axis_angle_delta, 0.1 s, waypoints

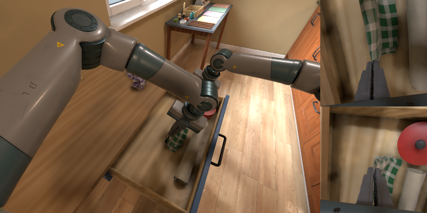R 681 -223 846, 18 29 -94, -51 -79 -34, 4. L 486 -95 847, 18 29 -94, -51 -79 -34, 3. Base. Head -6 46. Camera 136 -10 1377, 69 -7 -72, -10 -100 0

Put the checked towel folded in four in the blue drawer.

right position: 0.3 0.5 -0.4; rotation: 0.44 -0.89 -0.10 0.1; gripper: 0.6
left position: 0.2 0.4 -0.4; rotation: 0.34 -0.74 -0.58 0.1; gripper: 0.4
base: 0.0 0.0 0.0
head: 0.0 -0.1
